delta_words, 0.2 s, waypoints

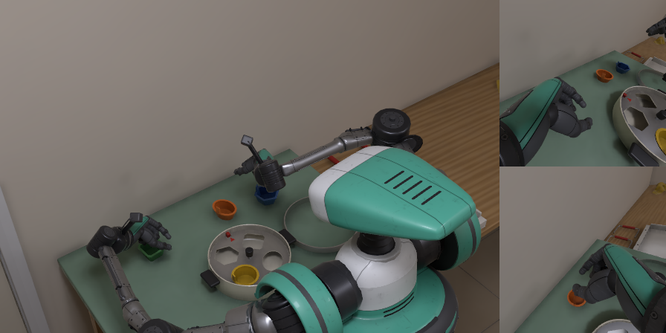R -43 1211 1421, -65 65 40, 55 3 84, 11, tips 15 28 125, 15 65 126, 6 44 74, -10 40 66, -21 39 59. L -246 1333 1267, 70 71 9, 12 0 -99, 11, tips 15 -28 124, 15 -65 125, 7 -44 75, -10 -40 66, -21 -39 59. Base. Camera 2286, -1 65 76, 100 2 0

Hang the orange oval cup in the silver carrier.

R left 22 down 49 tipnear 2 cw 2 tipright 4 open 1t500500500i500501500m500500501r500501500l500500500 L left 28 down 3 away 14 ccw 10 tipleft 1 close 1t500500500i499500500m500500499r500501499l500500500 B500500500
